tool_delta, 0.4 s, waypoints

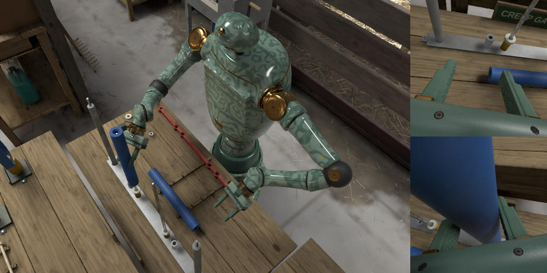R -319 1109 686, -37 59 -72, -89 1 46, 47. L 73 1216 514, -67 62 -42, -53 1 85, 60. Base. Camera 1443, 0 81 59, 100 -1 0

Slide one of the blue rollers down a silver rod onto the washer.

R441500542500500500490 L500500500 B500500500
